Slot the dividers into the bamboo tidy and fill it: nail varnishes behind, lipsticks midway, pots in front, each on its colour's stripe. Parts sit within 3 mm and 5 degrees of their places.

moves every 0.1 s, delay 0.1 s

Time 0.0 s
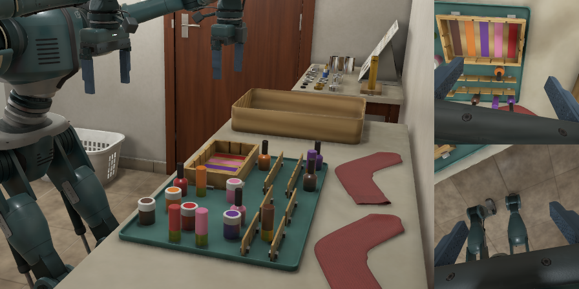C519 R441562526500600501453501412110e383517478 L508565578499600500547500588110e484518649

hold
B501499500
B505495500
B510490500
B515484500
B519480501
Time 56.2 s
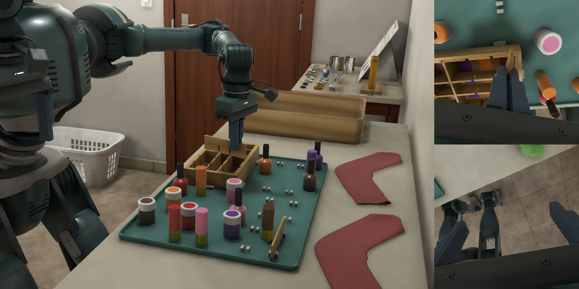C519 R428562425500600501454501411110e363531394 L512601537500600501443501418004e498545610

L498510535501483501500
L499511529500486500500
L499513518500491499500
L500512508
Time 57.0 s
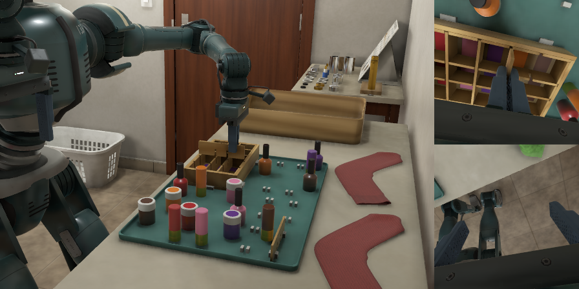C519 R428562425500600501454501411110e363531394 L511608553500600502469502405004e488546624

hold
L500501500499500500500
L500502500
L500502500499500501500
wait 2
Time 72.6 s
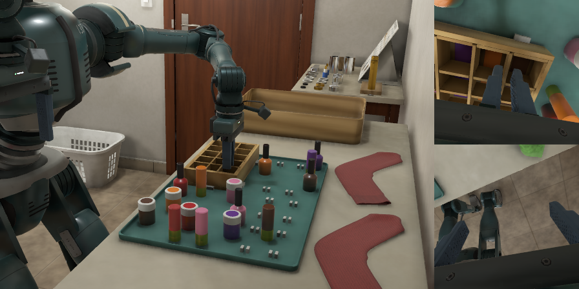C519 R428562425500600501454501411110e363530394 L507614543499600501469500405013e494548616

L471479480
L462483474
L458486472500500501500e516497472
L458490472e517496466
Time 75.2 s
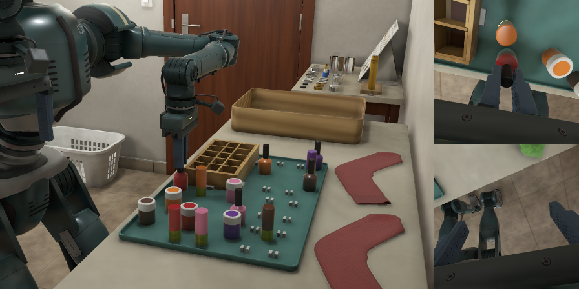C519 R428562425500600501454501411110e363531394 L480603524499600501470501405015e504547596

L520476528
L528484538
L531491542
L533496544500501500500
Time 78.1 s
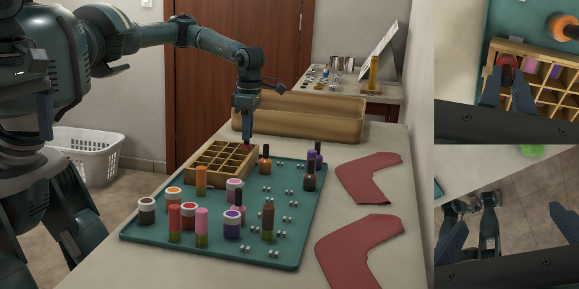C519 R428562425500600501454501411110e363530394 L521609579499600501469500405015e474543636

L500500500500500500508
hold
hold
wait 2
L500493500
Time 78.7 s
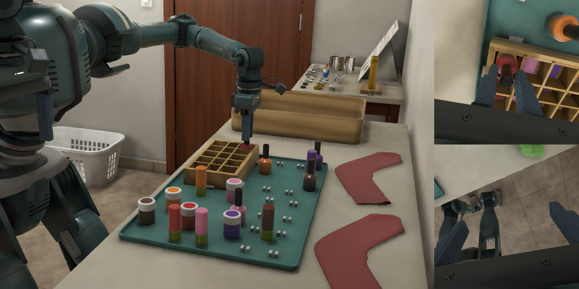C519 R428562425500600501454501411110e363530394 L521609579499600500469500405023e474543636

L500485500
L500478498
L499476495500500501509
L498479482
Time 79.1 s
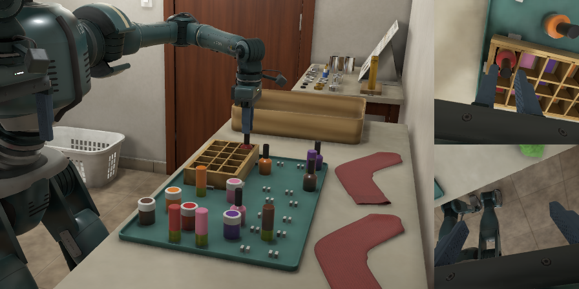C519 R428562425500600501454501411110e363530394 L521601578498600500469500405024e474542636

L496485467500500500500e521499486
L495490454e528499478
L495494449e532499472
L495497446e534501467
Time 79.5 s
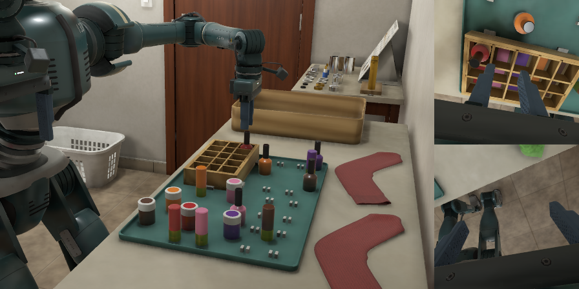C519 R428562425500600501454501411110e363530394 L520596564499600501469500405032e481542630

L495498446e533501462
L494499446e530502461
L494500446e528502457
L494502446e525502456
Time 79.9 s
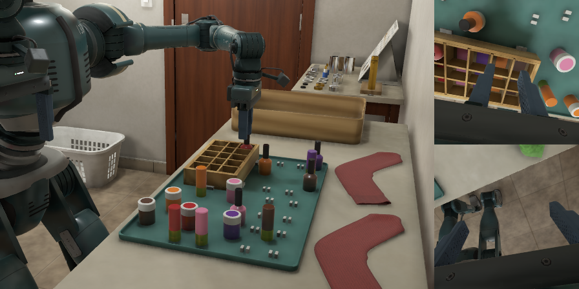C519 R428562425500600501454501411110e363530394 L517595539499600501469501405032e498543610

L494503445e522502454
L495503445e519500452
L495504446e515503451
L495504446e512502449
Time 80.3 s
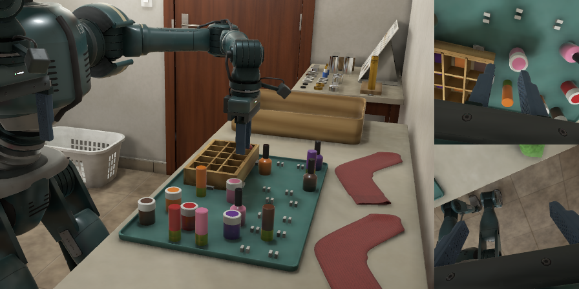C519 R428562425500600501454501411110e363530394 L515597516499600501469501405032e506544590

L494505447
L494507449
L495507453
L496509466
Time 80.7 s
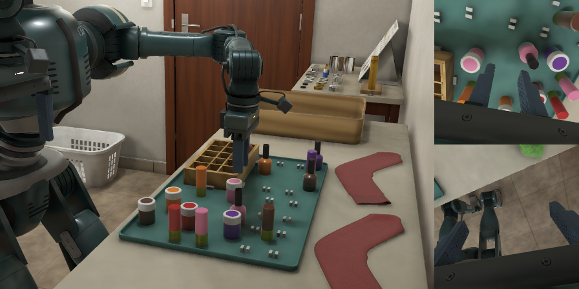C519 R428562425500600501454501411110e363531394 L513599497499600502469501405032e508544574

L498508479
L500505491
hold
hold
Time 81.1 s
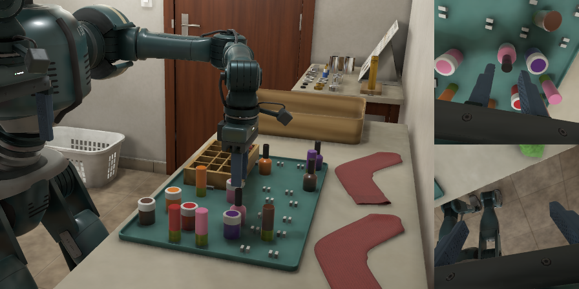C519 R428562425500600501454501411110e363531394 L512602489499600501469501405032e508546564

hold
L500500500
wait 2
L500508500
L500516500
L500521500
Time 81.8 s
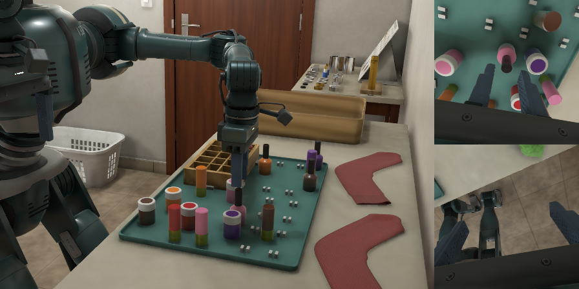C519 R428562425500600501454501411110e363531394 L512604489499600501469501405032e508547564

L500520499500500500477
L500514500
L500507500
hold
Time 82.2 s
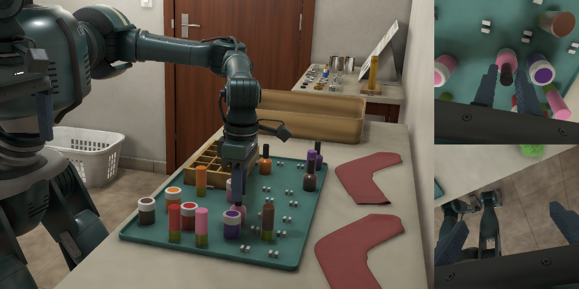C519 R428562425500600501454501411110e363531394 L512611489499600501469501405016e508550563

hold
hold
L500494500
L500486500500499500504
L500474501
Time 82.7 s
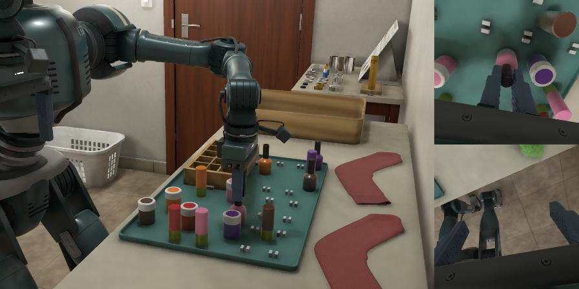C519 R428562425500600501454501411110e363531394 L512610489499600501469501405015e508550563

L500468506500500500500
L501469519
L503476534
L504483546
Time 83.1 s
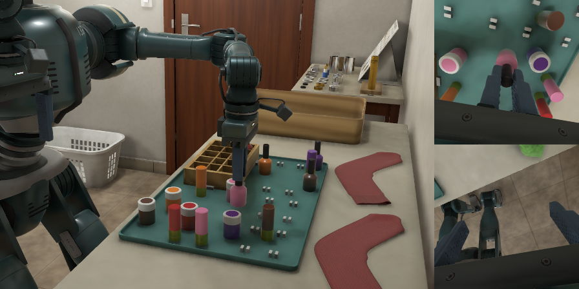C519 R428562424500600501454501411110e363531394 L512597494499600501470501405015e508544571

L504488552
L503493555
L504496555
L504498555
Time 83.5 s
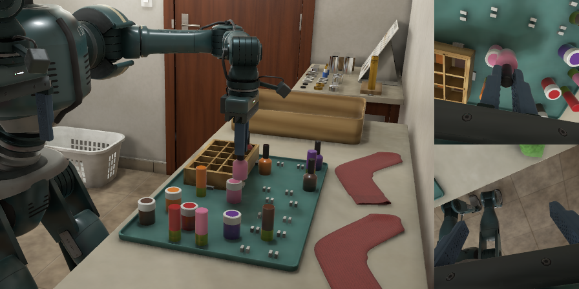C519 R428562425500600501454501411110e363531394 L514593516499600501470501405015e505543593

L504499555e481497549
L504501555e477497549
L504503554e474498547
L504505555
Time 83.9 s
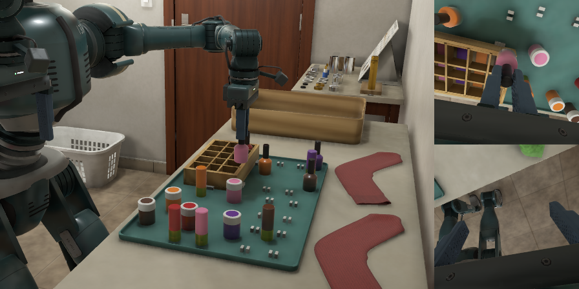C519 R428562425500600501454501411110e363530394 L516593539499600501470500405015e496542613

L504505554
L504506552500501500500
L503507547
L502508534
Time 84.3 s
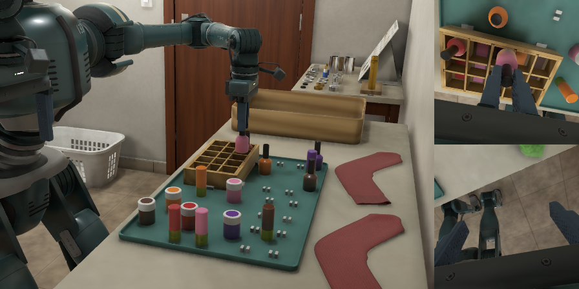C519 R428562425500600501454501411110e363530394 L517595561499600500469500405015e483542629

L502508521
L501505509
hold
L500500500
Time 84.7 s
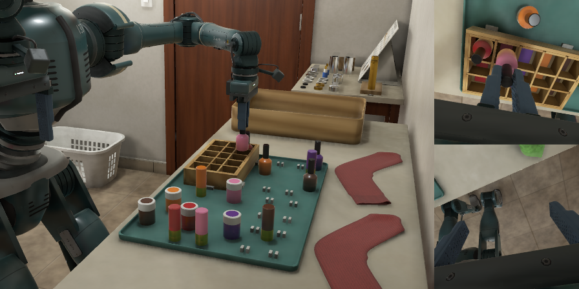C519 R428562425500600501454501411110e363530394 L518598568498600500469500405015e479542632

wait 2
L500502500
L501505500
L501512500
L500518499
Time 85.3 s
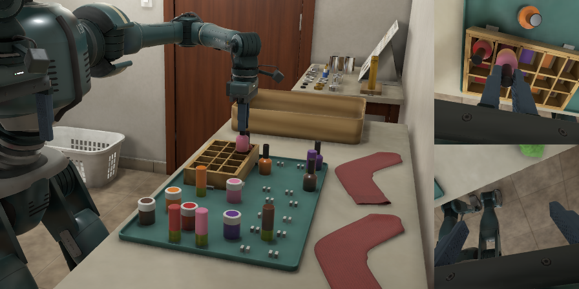C519 R428562425500600501454501411110e363530394 L518599568498600500469500405015e479543632

L500521500
L500519500
L500514500
L500507500
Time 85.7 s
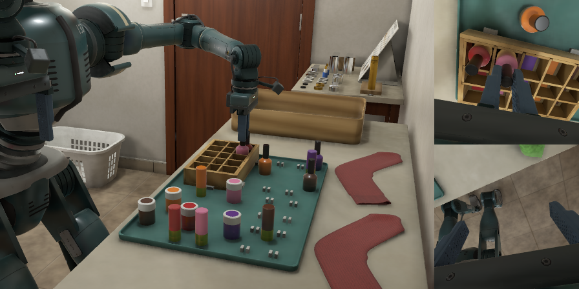C519 R428562425500600501454501411110e363530394 L518607568498600500469500405015e479544632

hold
L500500500
hold
hold
L500500500500500500510
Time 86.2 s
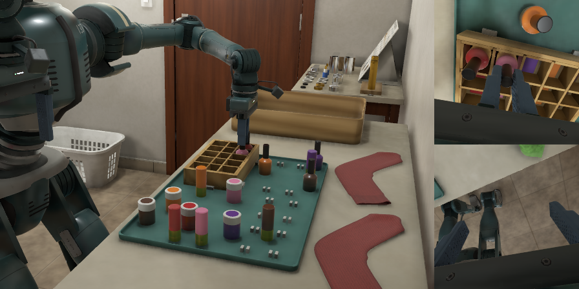C519 R428562425500600501454501411110e363530394 L518608568498600500469500405015e479544632

L500500500500500500508
hold
hold
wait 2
L500492500
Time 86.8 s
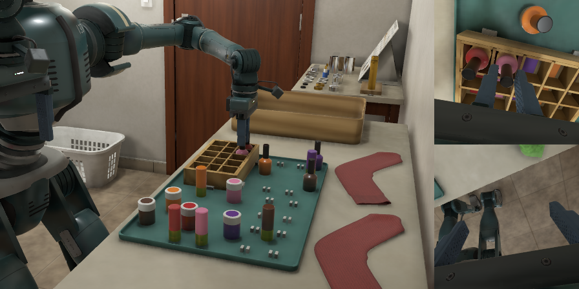C519 R428562425500600501454501411110e363530394 L518609568498600500469500405023e479544632

L500484500
L503476500
L508474500500500500509
L523478499
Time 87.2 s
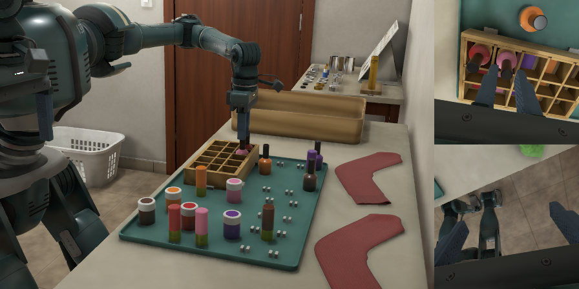C519 R428562425500600501454501411110e363530394 L519601568499600500469500405024e480543632

L539486498
L551495498e525499477
L555501499e526498474
L557504499
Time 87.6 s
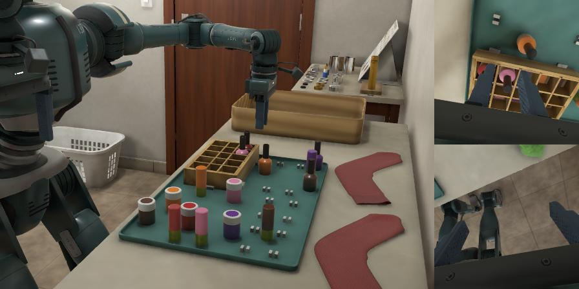C519 R428562425500600501454501411110e363530394 L535596568498600500469500405032e489542623

L557506498501499499500
L555509498
L551511499
L539510500
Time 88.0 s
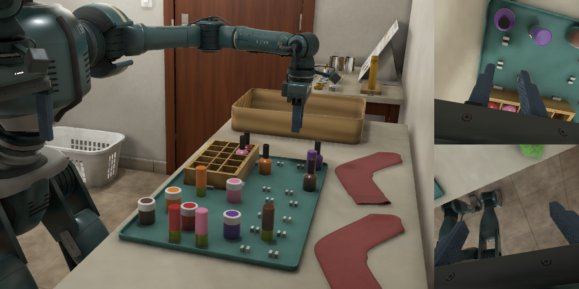C519 R428562425500600501454501411110e363531394 L558599567498600501470500405032e499544608

L525508500
L512505500
hold
hold
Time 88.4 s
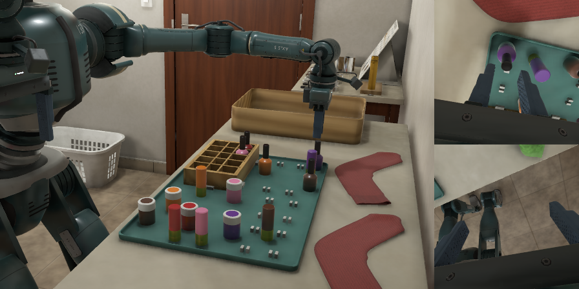C519 R428562425500600501454501411110e363531394 L568602567499600501470500405032e502545602

hold
hold
L500505500
L501511500
L501519500
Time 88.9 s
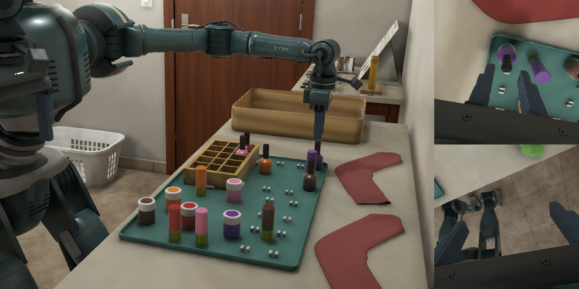C519 R428562425500600501454501411110e363531394 L568603567499600501470501405032e502545602

L500523499500500500477
L500518500
L500509500
L500503500500500500500
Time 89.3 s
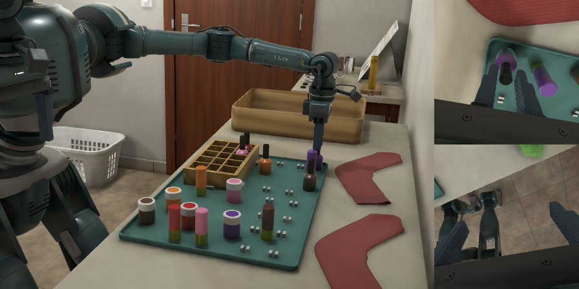C519 R428562425500600501454501411110e363531394 L568610567499600501470501405019e502548601

hold
hold
L500494500
L499485500500500501504
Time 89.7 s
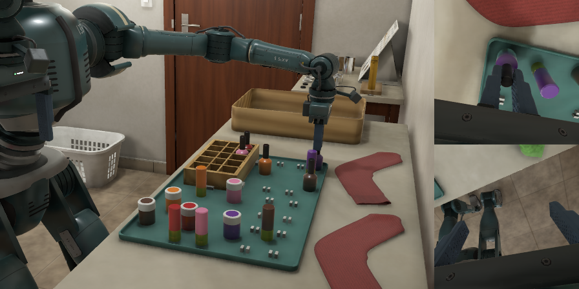C519 R428562425500600501454501411110e363531394 L568611567499600501470501405015e502548601

L498471500
L493463499500500500500
L479461496
L464465494
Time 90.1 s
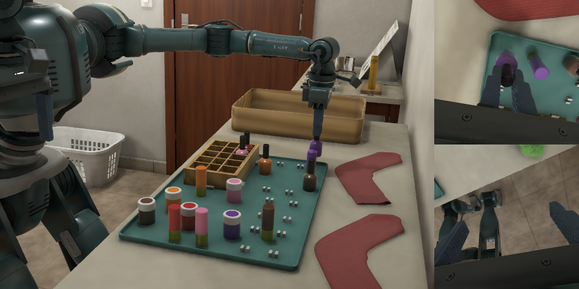C519 R428562425500600501454501411110e363531394 L564597566499600501470501405015e501543605

L453473493
L448480492
L446487490
L445492490
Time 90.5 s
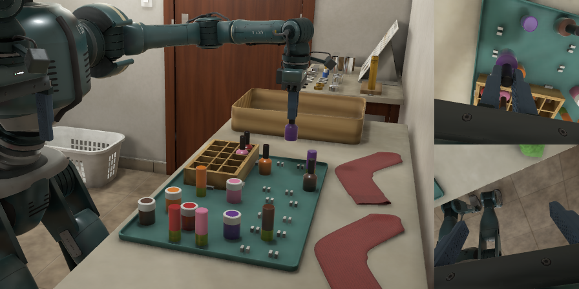C519 R428562425500600501454501411110e363531394 L546588563499600501469501405015e495541615

L444499491
L444506491499501501500
L450516491
L459524492
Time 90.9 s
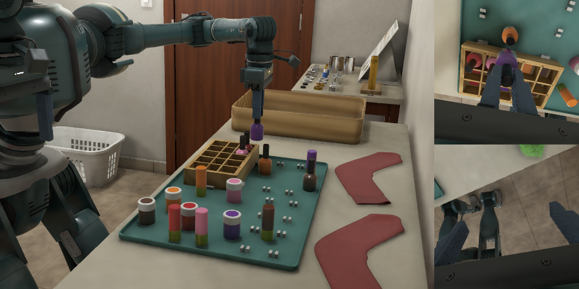C519 R428562425500600501454501411110e363531394 L521589559500600501469501405015e487542625

L474526495
L488521498
L497512499500500500500
hold
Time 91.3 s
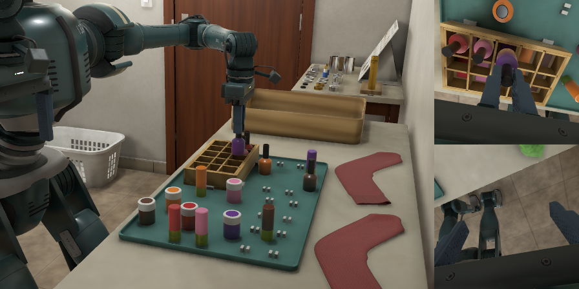C519 R428562425500600501454501411110e363531394 L514598558499600501469500405015e485543627

L500500500
hold
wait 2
L500509500e501497500
L500519500
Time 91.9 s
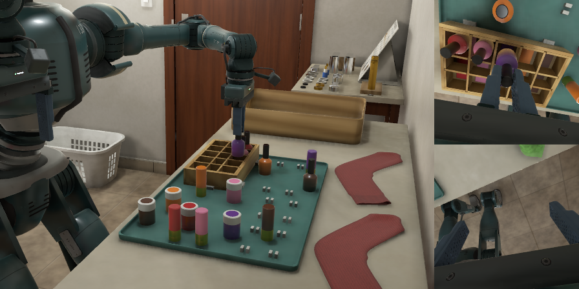C519 R428562425500600501454501411110e363530394 L514599558499600501469501405015e485543627

L501524500
L500523500
L500515500
L500507500
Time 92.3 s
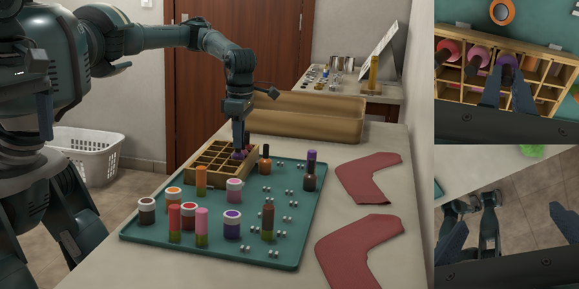C519 R428562425500600501454501411110e363530394 L514608558499600501469500405015e485544626

L500502500
L500501500
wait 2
L500501500500500500510
L500501500500500500508
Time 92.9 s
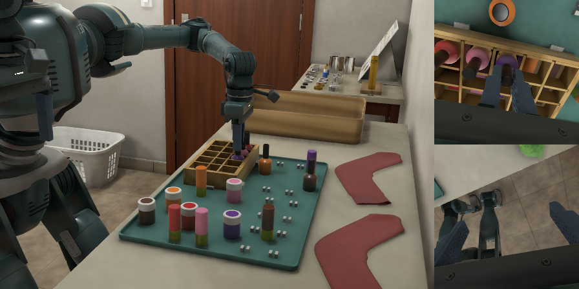C519 R428562425500600501454501411110e363530394 L514609558499600501469500405016e486545626

hold
hold
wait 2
L500493500
L500487500
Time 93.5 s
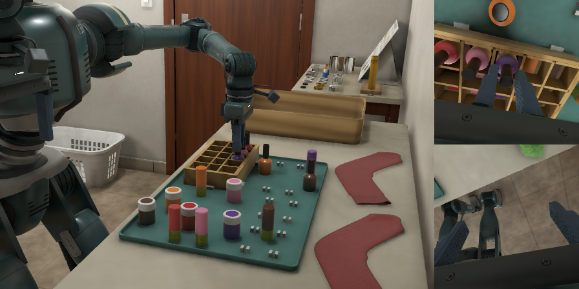C519 R428562425500600501454501411110e363530394 L514608558499600501469500405023e485545626

L500480500
L503478500500500500509
L513483500
L524491500
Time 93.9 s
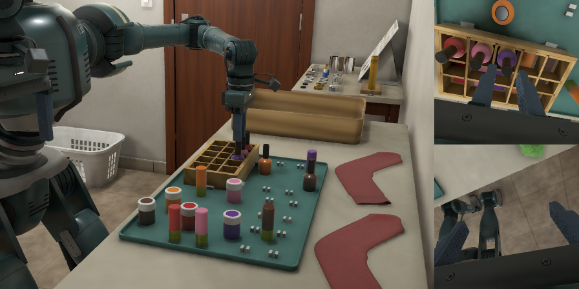C519 R428562425500600501454501411110e363530394 L516600558499600501469501405032e486543626

L534499500500499501500
L538504500
L530506500
L518506500
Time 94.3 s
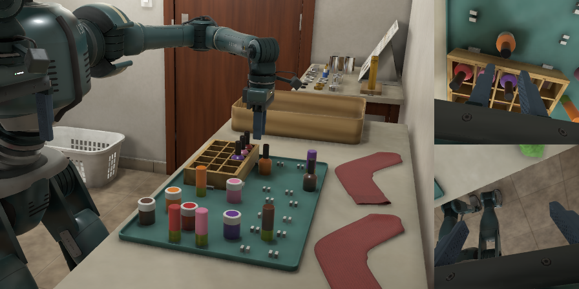C519 R428562425500600501454501411110e363530394 L530601558498600501470500405032e491544621

L508504500
hold
hold
L500500500
hold
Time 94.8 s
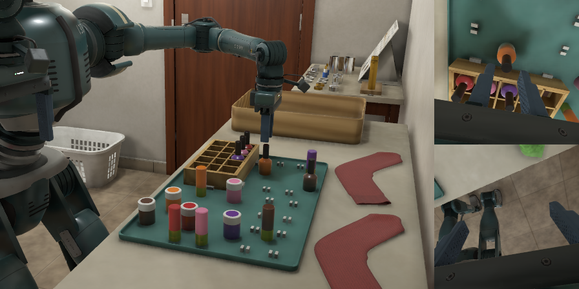C519 R428562425500600501454501411110e363530394 L532602558498600501469500405032e491544620

hold
L500508500
L500516500
L500521500
L500520500500500500477
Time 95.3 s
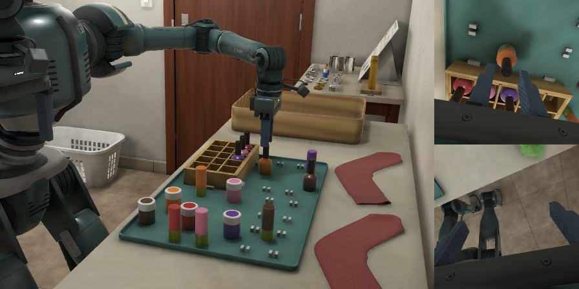C519 R428562425500600501454501411110e363530394 L532606558498600501470500405032e491545620

L500514500
L500507500
hold
hold
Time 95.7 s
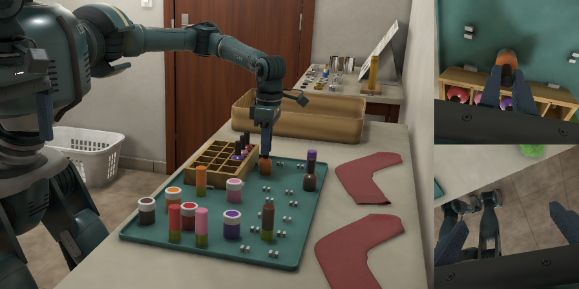C519 R428562425500600501454501411110e363530394 L532611558498600501470500405015e491547619

hold
L500493500
L500483500500500500504
L498471499
L493464496
